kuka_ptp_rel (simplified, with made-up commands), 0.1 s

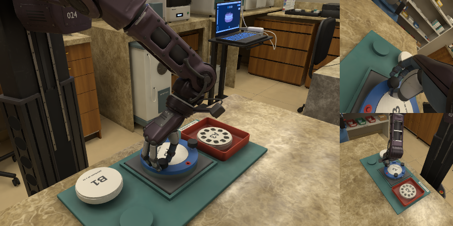R joints 91 19 -141 66 106 -81 165, 499 -241 64, 0 1 -100, -57 -82 -1, 19, tips 8 22 104, 23 55 105, 4 53 105, -8 36 47, -18 35 42. Torso joints 781. Base. Camera 699 -678 427, -34 82 -45, 92 39 0

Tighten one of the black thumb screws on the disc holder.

GRIP(34.1)
SET_thumb({thumb_x 1.2, thumb_y -2.9, thumb_z 0.6})
SET_index({index_x -2.3, index_y 1.3, index_z 0.9})
SET_middle({middle_x 0.6, middle_y 4.6, middle_z -0.1})
SET_little({little_x 0.0, little_y 0.0, little_z 2.0})
